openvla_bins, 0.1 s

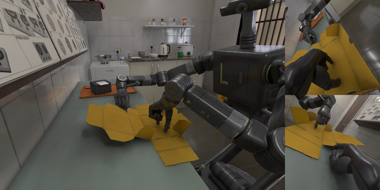R -92 87 866, 12 98 -15, 5 -16 -99, 0, tips 33 78 94, 29 109 121, 5 40 64, -10 38 59, -22 38 55. L 80 128 649, -6 95 30, 37 30 -88, 32, tips 16 -14 124, 15 -79 125, 6 -43 74, -10 -41 66, -22 -39 60. Base. Camera 1169, -1 -95 -33

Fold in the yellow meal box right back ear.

132 124 123 128 128 128 0 128 128 128 128 128 128 128 128 128 128 128 128 128 128 128 128 128 128 128 128 128 85 127 128 127 128 128 128 128 128 128 128 128 128 128 128 128 128 128 128
